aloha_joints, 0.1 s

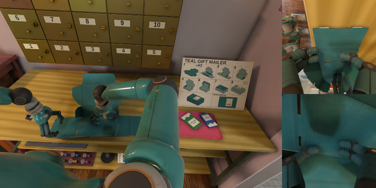R joints 98 37 -95 86 -99 58 139, 521 -35 3, 11 9 -99, -42 91 4, 46, tips 0 -32 129, 12 31 130, -12 31 131. L joints 83 71 -84 112 -94 51 60, 441 177 27, 3 -30 -95, 100 4 3, 46, tips 0 33 130, 12 -31 131, -12 -31 131. Torso joints 435. Base. Camera 28 -230 651, 75 0 -66, 3 -100 4
[1.443, 1.231, -1.470, 1.947, -1.644, 0.891, 1.049, 0.37, 0.000, 0.033, 0.130, 0.012, -0.031, 0.131, -0.012, -0.031, 0.131, 1.713, 0.648, -1.657, 1.497, -1.727, 1.021, 2.427, 0.36, 0.000, -0.032, 0.129, 0.012, 0.031, 0.130, -0.012, 0.031, 0.131, 0.435, 0.000, 0.000, 0.000]

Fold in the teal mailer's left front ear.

[1.388, 1.258, -1.478, 2.056, -1.745, 0.841, 1.203, 0.37, 0.000, 0.033, 0.130, 0.012, -0.031, 0.131, -0.012, -0.031, 0.131, 1.704, 0.638, -1.667, 1.485, -1.741, 1.012, 2.432, 0.39, 0.000, -0.033, 0.131, 0.012, 0.035, 0.134, -0.012, 0.031, 0.131, 0.434, 0.000, 0.000, 0.000]
